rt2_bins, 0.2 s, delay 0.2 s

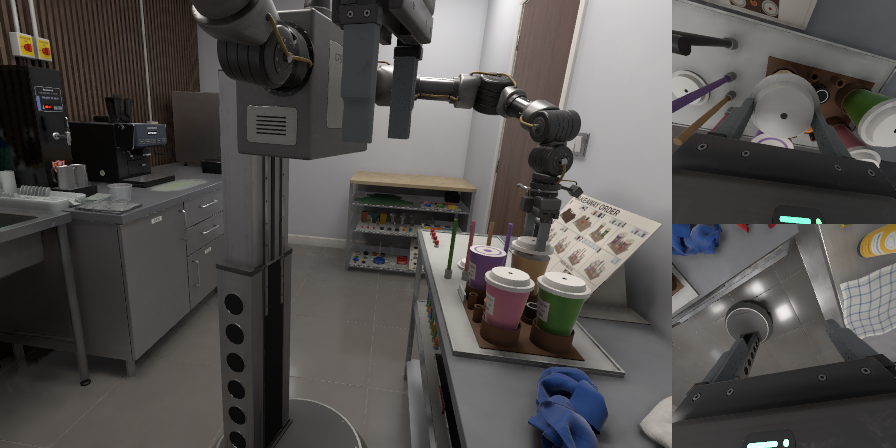R 371 -512 461, 0 0 -100, 0 -100 0, 110. L 588 212 190, 0 0 -100, 25 -97 0, 80. Base. Camera 462 -822 463, -37 89 -27, 92 39 5

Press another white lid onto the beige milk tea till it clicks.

0 128 128 128 128 128 128 0 128 128 121 128 128 128 92 128 128 128
